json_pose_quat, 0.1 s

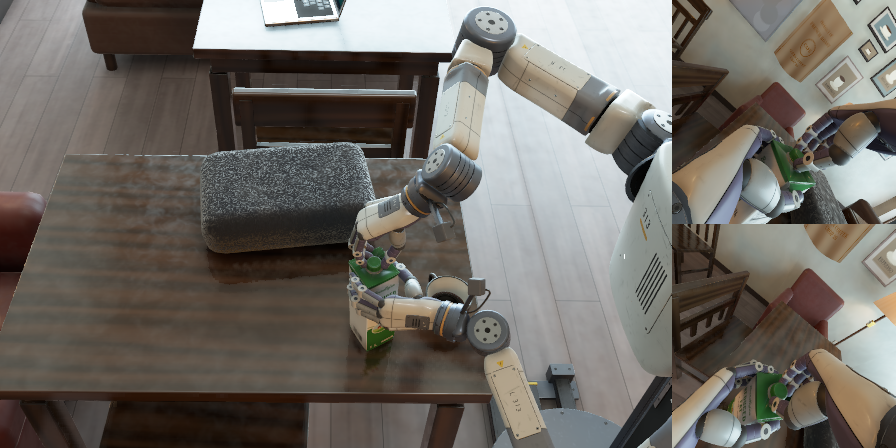R 527 -110 238, 0 0 -100, 100 0 0, 15, tips 21 34 124, 18 68 126, 3 59 124, -13 58 122, -27 59 109. L 527 -108 205, 44 -89 -9, -90 -44 0, 59, tips 17 -13 125, 21 -88 126, 4 -87 125, -12 -86 121, -28 -86 110. Camera 625 701 1209, -2 -68 -74, -100 1 2
{"right": {"position": [0.527, -0.110, 0.238], "rotation": [0.001, 0.708, 0.706, 0.000], "gripper": 0.015, "thumb": [0.021, 0.034, 0.124], "index": [0.018, 0.068, 0.126], "middle": [0.003, 0.059, 0.124], "ring": [-0.013, 0.058, 0.122], "little": [-0.027, 0.059, 0.109]}, "left": {"position": [0.527, -0.108, 0.205], "rotation": [0.358, 0.627, -0.388, 0.573], "gripper": 0.059, "thumb": [0.017, -0.013, 0.125], "index": [0.021, -0.088, 0.126], "middle": [0.004, -0.087, 0.125], "ring": [-0.012, -0.086, 0.121], "little": [-0.028, -0.086, 0.110]}}

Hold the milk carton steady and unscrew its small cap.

{"right": {"position": [0.527, -0.108, 0.239], "rotation": [-0.001, 0.700, 0.714, 0.001], "gripper": 0.000, "thumb": [0.012, 0.074, 0.102], "index": [0.020, 0.035, 0.112], "middle": [0.004, 0.051, 0.120]}, "left": {"position": [0.525, -0.110, 0.204], "rotation": [0.361, 0.623, -0.393, 0.572], "gripper": 0.044, "thumb": [0.014, -0.042, 0.118], "index": [0.021, -0.072, 0.125], "middle": [0.005, -0.078, 0.124], "ring": [-0.012, -0.082, 0.121], "little": [-0.028, -0.085, 0.110]}}
